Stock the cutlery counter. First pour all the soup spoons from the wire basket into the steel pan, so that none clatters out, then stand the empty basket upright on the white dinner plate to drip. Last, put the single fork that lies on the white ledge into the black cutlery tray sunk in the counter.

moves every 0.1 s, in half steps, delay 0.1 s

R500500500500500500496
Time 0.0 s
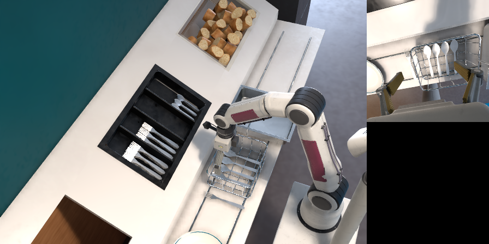C550 R523869503500600500541500591144

R502500505502502501500
R504500513505504503486
R511498532514510507500
R519498552523514512487
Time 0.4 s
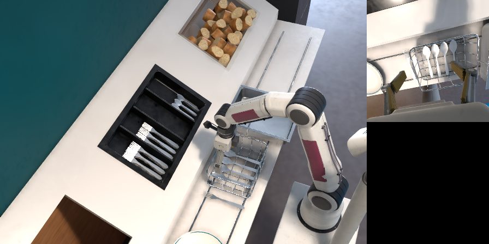C550 R523869505499600502542499591130

R523494570529518517500
R524492581532520521486
R523486588533522523500
R521482591531522527484
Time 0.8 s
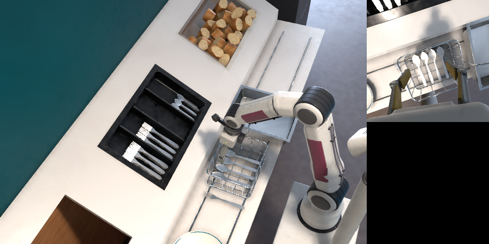C550 R527869517490598519552489585106

R518476594530520529500
R518472598531518531483
R514472592527516531500
R513474581521512529500
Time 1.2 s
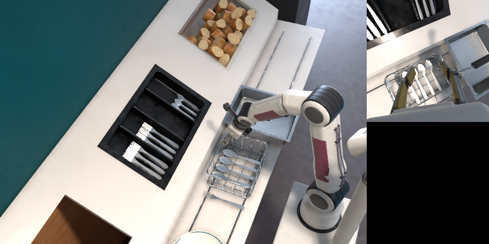C550 R531865533478590538564484575077

R509474572518510527500
R511472572515508528500
R512466582514508534500
R516464589511506537500
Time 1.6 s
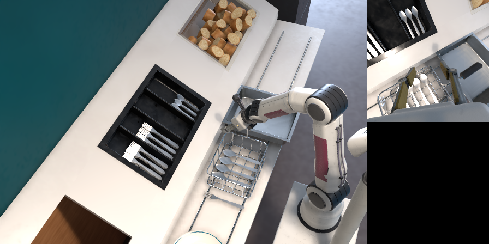C550 R532861546465581548571489570076

R517468582507504535500
R517474569503502530500
R517478560500502527500
R523482565495500531500
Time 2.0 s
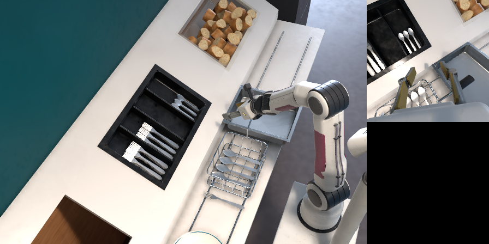C550 R535856559451570552573501568076

R532484574491498536500
R543492575482494540500
R549498567478494538500
R554506554473492536500
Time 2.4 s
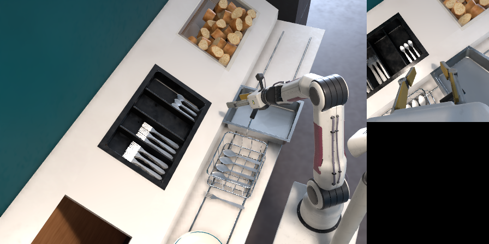C550 R541853572436562546570521568076

R556512544471492535500
R556516535469490531500
R556520526465490529500
R554520518464490527500
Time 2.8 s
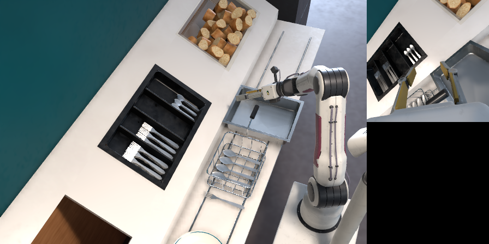C550 R551855579422554532560546566076

R553522511463490524500
R549520505462488521500
R547520499461486521500
R543520495461486521500
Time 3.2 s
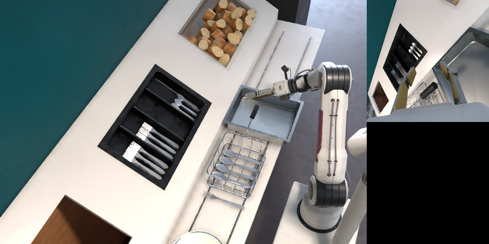C550 R560859581413548515547568556076

R538520490461486521500
R534518486462486519500
R530516484461484516500
R527514482461482516500
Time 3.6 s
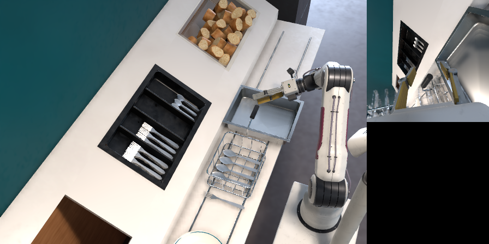C550 R566862579408539497534584541076

R521514479459482515500
R518512478460480513500
R514510476461480512500
R511508474461478512500
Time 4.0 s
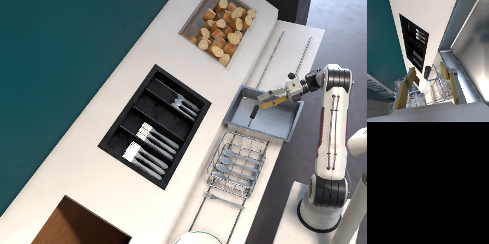C550 R570864575406528479523595522076

R508506475461478512500
R505504476465480512500
R502502479469482509500
R502502483477486506500
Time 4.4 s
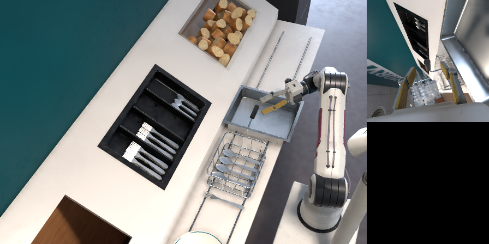C550 R572865571409515462515599503076

R499502488485488504500
R500500496492494503500
R499500497
hold
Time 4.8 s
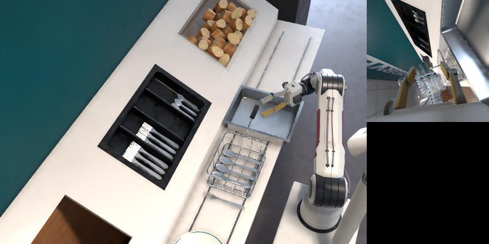C550 R572866569411509456513599494076

hold
R491502496504500506500
R479506489505500512488
R457510478508500520500
R442510469510500521473
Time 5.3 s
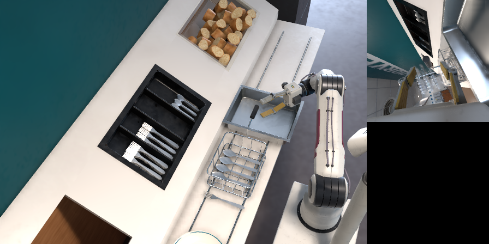C550 R570866568411507456510599496076

R435508465507500517500
R438504467503500508490
R454500477
R470500485
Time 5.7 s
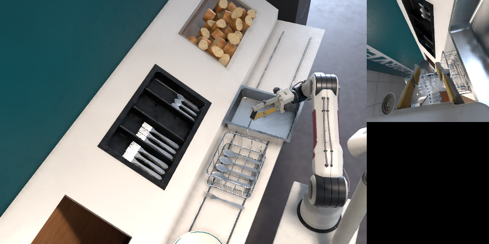C550 R560867563410500456500600500048

hold
R495500497
hold
R500498500500500500460
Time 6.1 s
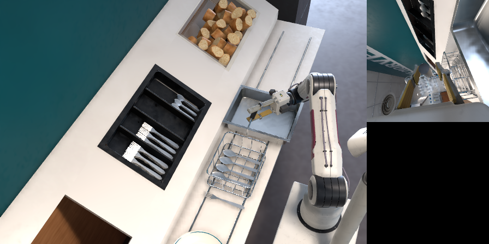C550 R556867561410500456500600500048

R500500500500500500460
R500500500500500500460
hold
hold
R500500500500500500467
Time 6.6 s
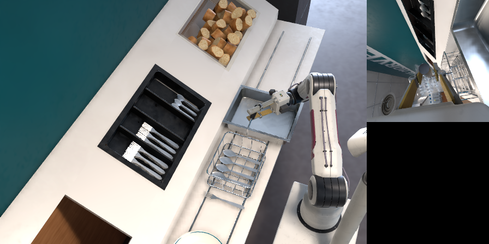C550 R556867561410500456500600500022

hold
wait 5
R500496500
R500490500
R500476500
